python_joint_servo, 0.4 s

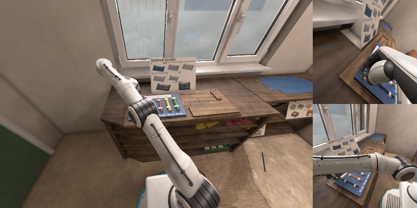R joints -32 53 35 -84 131 59, 717 254 65, 1 -1 -100, 19 -98 1, 0, tips 19 60 175, 30 84 178, 6 77 176, -14 57 94, -31 56 84. Torso joints 284. Base. Head -7 42. Camera 25 148 577, 74 -9 -67, -12 -99 0
arm.servo_j([-0.561, 0.932, 0.607, -1.458, 2.282, 1.028])
arm.gripper.move(0.000)
arm.move_thumb(0.019, 0.060, 0.175)
arm.move_index(0.030, 0.084, 0.178)
arm.move_middle(0.006, 0.077, 0.176)
arm.move_ring(-0.014, 0.057, 0.094)
arm.move_little(-0.031, 0.056, 0.084)
torso.move(0.284)
base.move(0.000, 0.000, 0.000)
head.move(-0.122, 0.733)

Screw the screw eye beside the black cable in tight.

arm.servo_j([-0.557, 1.023, 0.444, -1.581, 2.462, 0.904])
arm.move_thumb(0.028, 0.077, 0.169)
arm.move_middle(0.006, 0.069, 0.171)
arm.move_little(-0.030, 0.056, 0.084)
head.move(-0.122, 0.732)
